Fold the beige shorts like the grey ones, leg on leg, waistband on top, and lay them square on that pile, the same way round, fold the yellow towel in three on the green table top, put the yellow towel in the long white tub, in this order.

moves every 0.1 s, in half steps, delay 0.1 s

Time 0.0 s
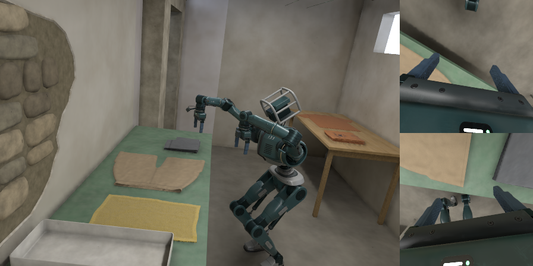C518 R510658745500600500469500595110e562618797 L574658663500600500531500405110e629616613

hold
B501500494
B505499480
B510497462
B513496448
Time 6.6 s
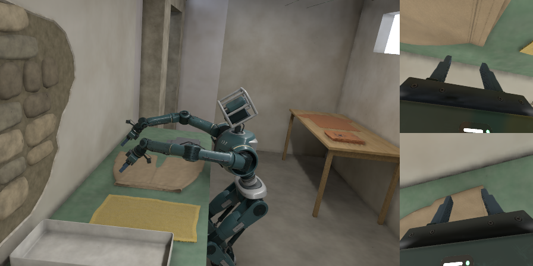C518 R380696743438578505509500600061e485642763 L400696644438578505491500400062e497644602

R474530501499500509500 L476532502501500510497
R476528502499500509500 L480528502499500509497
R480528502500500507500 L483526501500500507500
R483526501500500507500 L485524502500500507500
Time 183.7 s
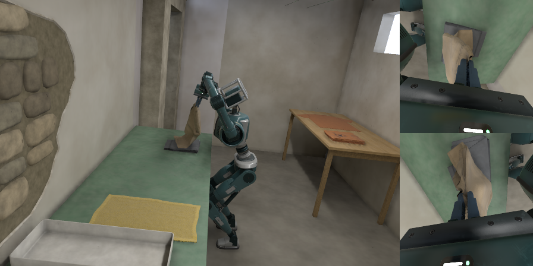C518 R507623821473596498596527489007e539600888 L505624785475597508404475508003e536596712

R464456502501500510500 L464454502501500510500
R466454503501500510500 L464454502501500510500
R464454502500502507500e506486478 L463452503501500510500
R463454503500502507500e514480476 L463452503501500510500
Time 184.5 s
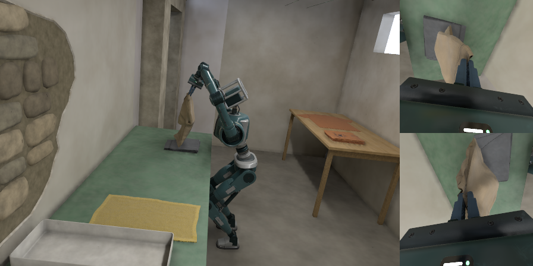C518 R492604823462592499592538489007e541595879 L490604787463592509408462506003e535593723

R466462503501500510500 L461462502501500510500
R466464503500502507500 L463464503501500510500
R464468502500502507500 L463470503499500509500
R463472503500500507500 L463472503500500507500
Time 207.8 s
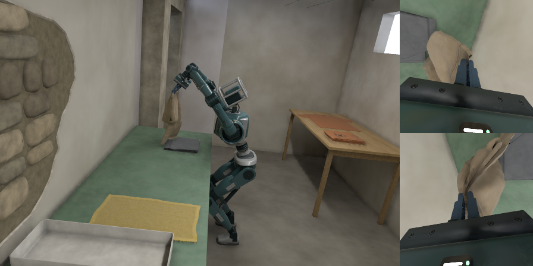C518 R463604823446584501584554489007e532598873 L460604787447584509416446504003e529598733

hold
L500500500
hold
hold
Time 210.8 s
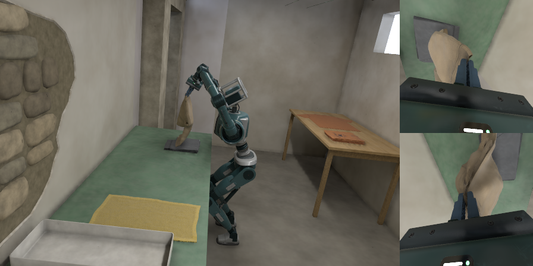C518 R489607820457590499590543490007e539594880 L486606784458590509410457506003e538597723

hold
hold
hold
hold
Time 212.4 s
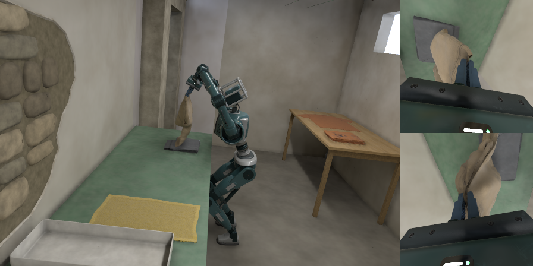C518 R489607820457590499590543490007e539594880 L486606784458590509410457506003e538597723

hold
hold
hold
R497492498 L497492498
R493484496 L490484497
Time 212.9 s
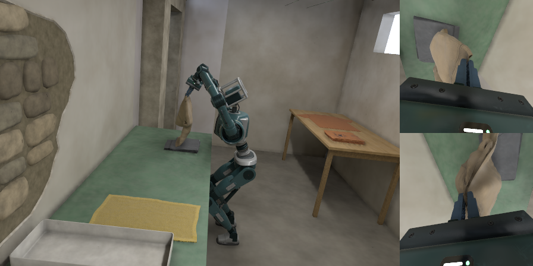C518 R489607820457590499590543490007e539594880 L486606784458590509410457506003e538597723

R487480495 L486480496
R483480494 L484482495
R480486495499502502500 L480488495501500503500
R478492494 L475492495
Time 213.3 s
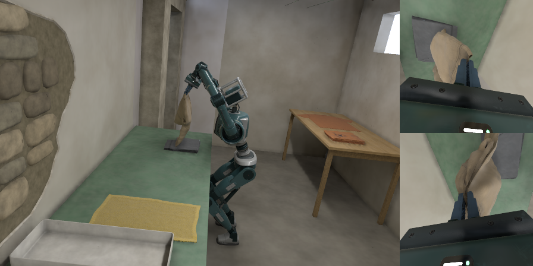C518 R486603819457590499590543490007e538594876 L482602783458590509410457506003e537596725

R475494495501500503500 L475494495501500503500
R473496495 L474498496
R474498496501500503500 L476498497499500502500
R480498498 L479498499499500502500
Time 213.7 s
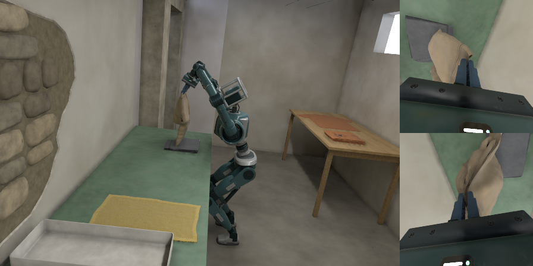C518 R480602818456590500589544490007e537594872 L477602782456589509411456506003e536597727

R488498500499500502500 L488500500
hold
hold
hold
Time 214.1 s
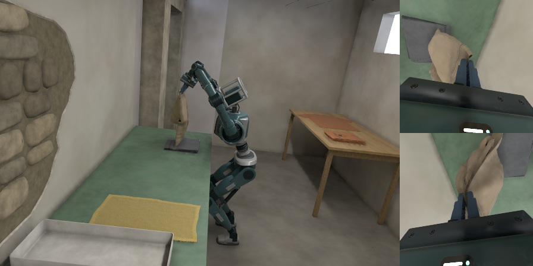C518 R478602818455589499589545489007e536595871 L475602782456589509411455506003e534597728

hold
hold
hold
hold
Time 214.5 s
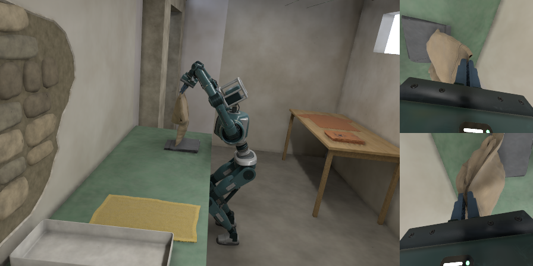C518 R478602818455589499589545489007e536595871 L475602782456589509411455506003e534597728

hold
hold
hold
hold
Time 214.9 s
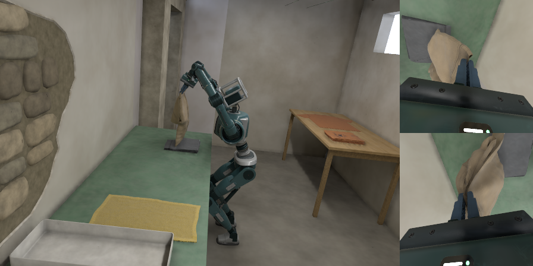C518 R478602818455589499589545489007e536595871 L475602782456589509411455506003e534597728

hold
hold
hold
hold
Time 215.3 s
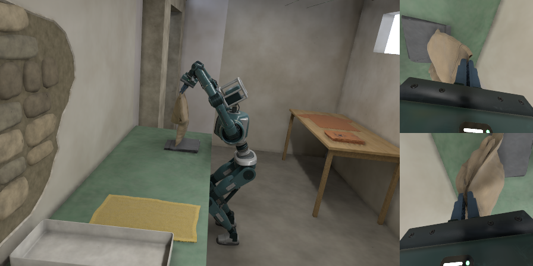C518 R478602818455589499589545489007e536595871 L475602782456589509411455506003e534597728

hold
hold
hold
hold
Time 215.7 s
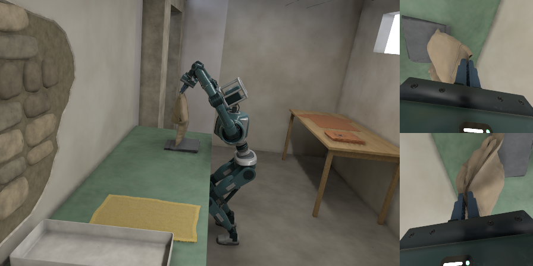C518 R478602818455589499589545489007e536595871 L475602782456589509411455506003e534597728

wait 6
R500494500 L500494500
R498490499 L498488499
R497484501 L498484499
R497484501 L497484501
R497484501 L499486502500498500500
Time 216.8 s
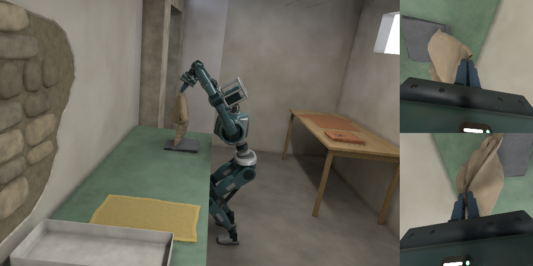C518 R478600818455589499589545489007e536594869 L474600782456589509411455506003e534596729

R497486501 L499488502
L500492500
hold
hold
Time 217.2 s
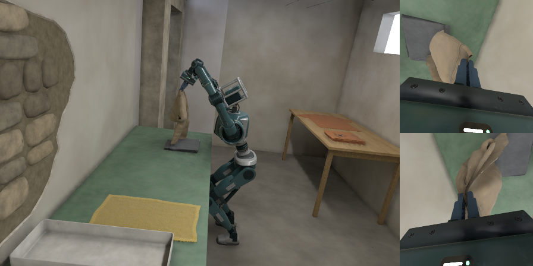C518 R477597818455589499589545489007e537594867 L474597782455589509411455505003e534595731

L500500500
hold
hold
hold
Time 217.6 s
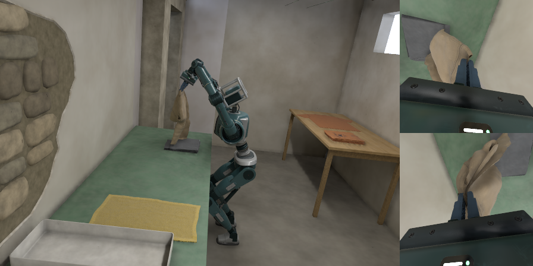C518 R477597818455589499589545489007e537594867 L474597782455589509411455505003e535595731

hold
hold
hold
hold
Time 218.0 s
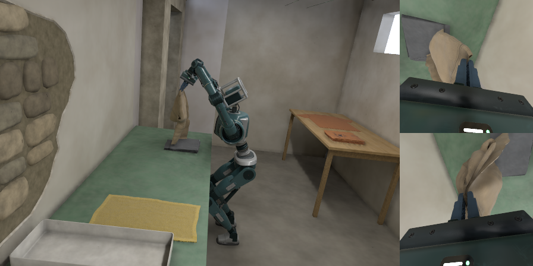C518 R477597818455589499589545489007e537594867 L474597782455589509411455505003e534595731

hold
hold
hold
hold
hold
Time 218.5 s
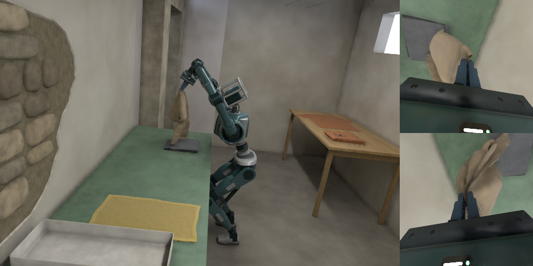C518 R477597818455589499589545489007e537594867 L474597782455589509411455505003e534595731

hold
hold
R490496508501500503500 L489498507501500503500
R482494515501500505500 L479498515501500505500
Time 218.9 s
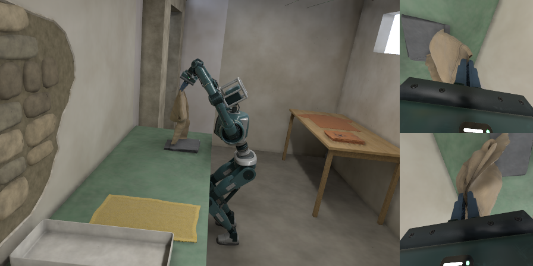C518 R477597818455589500589545490007e537594867 L474597782455589509411455505003e534595731

R474496520501502505500 L474498520500500504500
R474496520500500504500 L477498519500500504500
R475496518499500506500 L477498519501500505500
R477498519500500507500 L475498518501500505500
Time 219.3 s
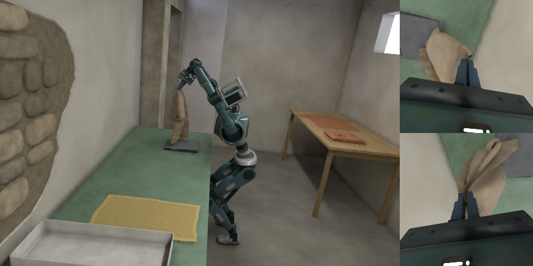C518 R472597822451587500587548489007e536595868 L469597786452587509413452505003e533595735

R477498519501500505500 L475500518500500504500
R477498519500500504500 L475500518500500504500
R476498516500500504500 L476498516500500507500
R477498519501502505500 L476498516
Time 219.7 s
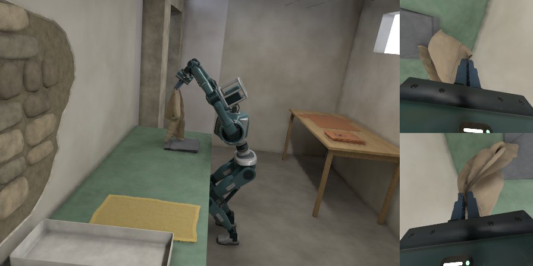C518 R467597826448585500585552489007e535596870 L463597790449586509414449505003e531596740

R474498520501502505500 L474500520501500505500
R472500520499500506500 L472502523501500505500
R471502522499500506500 L471504522500500504500
R472504523501500505500 L471504522499500506500
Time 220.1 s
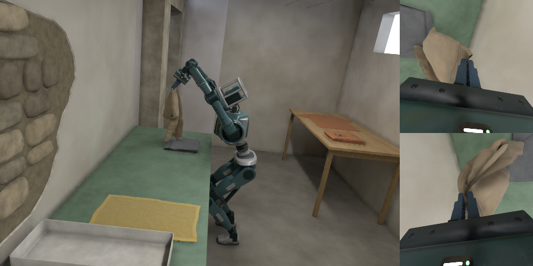C518 R461597830445583501583555489007e533597872 L458597795446584510416445505003e528596745

R474504520501500505500 L473506521500500507500
R476506516501500505500 L476506516501500505500
R484508511500500504500 L483508513500500504500
R491512507500500504500 L490512508
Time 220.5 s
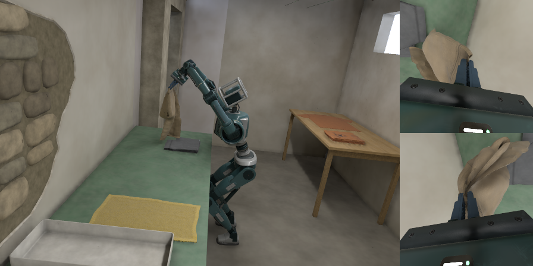C518 R455598834442581502581558490007e532598875 L452598799443582510418442505003e526597749

R496518502 L496520502
R500526500500500500500 L499528497
R502532497499500497500 L499534497501500498500
R500530496e500502516 L499532497
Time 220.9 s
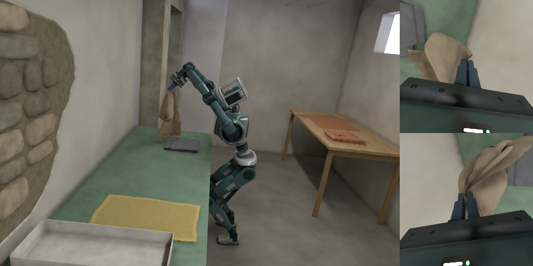C518 R455603835441581501580559489007e531599879 L451603799442581510419442505003e525598747

R501522494499500497500 L503522495501500498500
R506510490 L504512489499500497500
R511506481501500498500 L510506480499500497500
R514504473501500498500 L514504473499500497500
